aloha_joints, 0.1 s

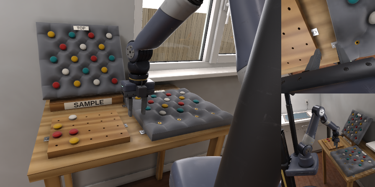R joints -40 35 97 0 48 19, 376 269 57, 0 0 -100, 36 -93 0, 41. Torso joints 542. Base. Camera -195 273 359, 93 -2 -37, -1 -100 5
[-0.705, 0.610, 1.695, -0.005, 0.832, 0.336, 0.37, 0.542, 0.000, 0.000, 0.000]

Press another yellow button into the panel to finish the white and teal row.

[-0.827, 0.636, 1.651, 0.003, 0.850, 0.452, 0.37, 0.542, 0.000, 0.000, 0.000]
